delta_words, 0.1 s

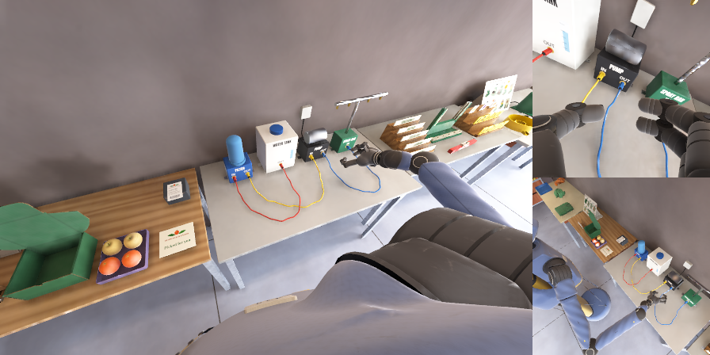R 441 684 747, -30 59 75, 79 -29 54, 44, tips 0 -34 159, 15 32 160, -15 33 160. Base. Head -24 49. Camera 889, 0 76 65, 100 0 0

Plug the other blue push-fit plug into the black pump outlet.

done
